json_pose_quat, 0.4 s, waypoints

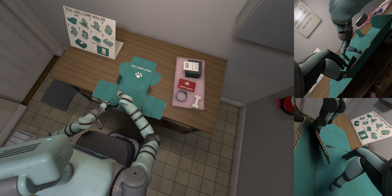R 455 50 812, 2 1 -100, 64 77 2, 81, tips 8 -8 104, 17 83 106, 2 88 104. L 351 97 876, 37 -3 -93, -91 17 -37, 12, tips 13 -26 104, 18 -51 105, 4 -52 105. Base. Camera 201 -231 1797, 31 10 -95, 33 -94 1
{"right": {"position": [0.455, 0.050, 0.812], "rotation": [0.009, 0.340, 0.940, 0.009], "gripper": 0.081, "thumb": [0.008, -0.008, 0.104], "index": [0.017, 0.083, 0.106], "middle": [0.002, 0.088, 0.104]}, "left": {"position": [0.351, 0.097, 0.876], "rotation": [0.136, -0.631, 0.752, -0.134], "gripper": 0.012, "thumb": [0.013, -0.026, 0.104], "index": [0.018, -0.051, 0.105], "middle": [0.004, -0.052, 0.105]}, "base": [0.000, 0.000, 0.000]}

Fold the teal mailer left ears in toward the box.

{"right": {"position": [0.452, 0.050, 0.801], "rotation": [0.003, 0.340, 0.940, 0.001], "gripper": 0.065, "thumb": [0.013, -0.001, 0.106], "index": [0.017, 0.081, 0.106], "middle": [0.004, 0.083, 0.105]}, "left": {"position": [0.368, 0.102, 0.896], "rotation": [0.067, -0.630, 0.756, -0.165], "gripper": 0.032, "thumb": [0.013, -0.017, 0.105], "index": [0.018, -0.062, 0.106], "middle": [0.004, -0.062, 0.106]}}
